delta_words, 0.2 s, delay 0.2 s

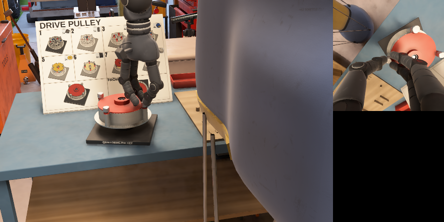R -73 414 990, 1 100 0, -78 0 63, 5, tips 0 -14 177, 15 13 178, -15 13 178. Camera 534, -1 42 91, 100 2 0

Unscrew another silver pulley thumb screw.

R away 1 tipaway 0 close 5t500505500i500496500m500499500
